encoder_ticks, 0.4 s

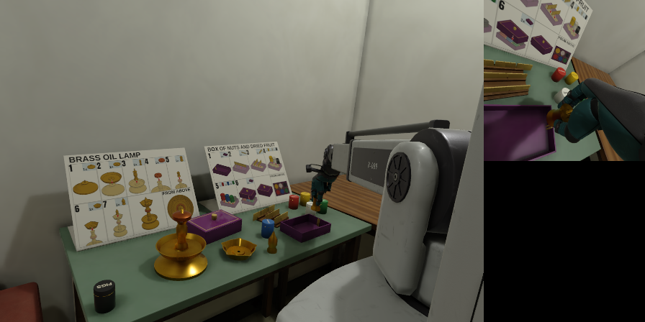R joints 35 81 185 5 -44 -9, 695 -414 110, 0 0 -100, 88 -48 0, 21, tips 15 29 122, 24 64 123, 7 65 123, -8 28 64, -17 31 56. Torso joints 694. Base. Camera -84 381 493, 84 -49 -22, -49 -87 6
2442,2970,185,2106,1544,1949,21,15,29,122,24,64,123,7,65,123,-8,28,64,-17,31,56,694,0,0,2048

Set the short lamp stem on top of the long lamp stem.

2382,2986,131,2162,1516,1857,6,16,42,117,23,59,122,6,58,120,-8,28,63,-16,31,57,694,0,0,2048
